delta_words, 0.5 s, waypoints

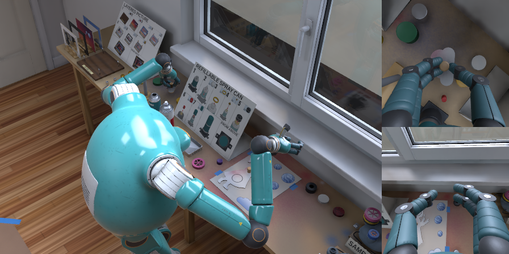R 377 1255 1275, 63 51 58, 68 0 -73, 30, tips 0 -24 146, 12 23 146, -12 23 147. L -117 1482 1948, 13 91 40, 96 -2 -27, 9, tips 0 14 145, 12 -13 147, -12 -12 146. Base. Camera 1562, -1 68 74, 100 1 0

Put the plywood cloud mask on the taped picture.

R right 0 open 1t500500500i500500500m500500500 L left 15 up 94 near 74 tipaway 1 cw 17 tipright 4 close 9t500485493i500512495m500509496 B500500500
